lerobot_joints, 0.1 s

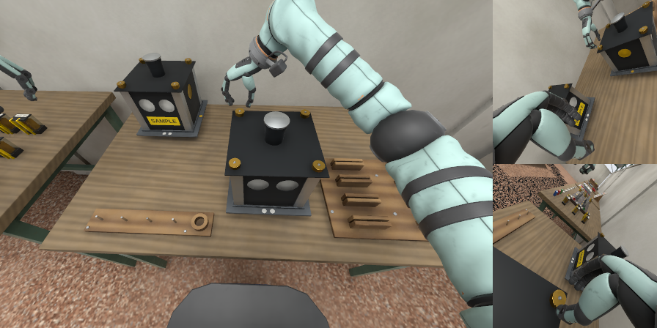R joints 91 26 -40 67 114 -98 8, 588 38 1025, -1 0 -100, 24 97 -1, 34, tips 13 16 104, 18 62 105, 3 63 105. L joints 67 119 -41 101 155 -80 -3, 437 424 1122, 0 0 -100, -82 57 0, 34, tips 13 -16 104, 18 -63 105, 3 -63 105. Torso joints 190. Base. Head 2 42. Camera 176 5 1300, 60 2 -80, 3 -100 0
{"right_j1.pos": 91.1, "right_j2.pos": 25.7, "right_j3.pos": -39.9, "right_j4.pos": 66.8, "right_j5.pos": 113.5, "right_j6.pos": -97.8, "right_j7.pos": 7.9, "right_grip.pos": 42, "right_thumb_x.pos": 12.7, "right_thumb_y.pos": 15.9, "right_thumb_z.pos": 104.2, "right_index_x.pos": 17.8, "right_index_y.pos": 62.4, "right_index_z.pos": 105.1, "right_middle_x.pos": 3.2, "right_middle_y.pos": 63.1, "right_middle_z.pos": 105.4, "left_j1.pos": 66.7, "left_j2.pos": 118.6, "left_j3.pos": -41.2, "left_j4.pos": 101.0, "left_j5.pos": 154.5, "left_j6.pos": -79.8, "left_j7.pos": -3.1, "left_grip.pos": 42, "left_thumb_x.pos": 13.0, "left_thumb_y.pos": -16.1, "left_thumb_z.pos": 104.3, "left_index_x.pos": 17.8, "left_index_y.pos": -62.7, "left_index_z.pos": 105.2, "left_middle_x.pos": 3.3, "left_middle_y.pos": -62.7, "left_middle_z.pos": 105.1, "t1.pos": 189.8, "forward.pos": 0.0, "left.pos": 0.0, "turn_left.pos": 0.0, "pan.pos": 1.9, "tilt.pos": 41.8}

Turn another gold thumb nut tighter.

{"right_j1.pos": 90.2, "right_j2.pos": 25.5, "right_j3.pos": -39.9, "right_j4.pos": 67.2, "right_j5.pos": 112.5, "right_j6.pos": -97.0, "right_j7.pos": 6.9, "right_grip.pos": 43, "right_thumb_x.pos": 12.0, "right_thumb_y.pos": 15.6, "right_thumb_z.pos": 104.5, "right_index_x.pos": 17.8, "right_index_y.pos": 62.5, "right_index_z.pos": 105.1, "right_middle_x.pos": 3.2, "right_middle_y.pos": 63.0, "right_middle_z.pos": 105.5, "left_j1.pos": 66.7, "left_j2.pos": 118.7, "left_j3.pos": -41.2, "left_j4.pos": 101.0, "left_j5.pos": 154.6, "left_j6.pos": -79.8, "left_j7.pos": -3.2, "left_grip.pos": 42, "left_thumb_x.pos": 13.6, "left_thumb_y.pos": -16.1, "left_thumb_z.pos": 104.1, "left_index_x.pos": 17.7, "left_index_y.pos": -62.6, "left_index_z.pos": 105.2, "left_middle_x.pos": 3.3, "left_middle_y.pos": -62.8, "left_middle_z.pos": 105.0, "t1.pos": 189.8, "forward.pos": 0.0, "left.pos": 0.0, "turn_left.pos": 0.0, "pan.pos": 2.0, "tilt.pos": 41.8}
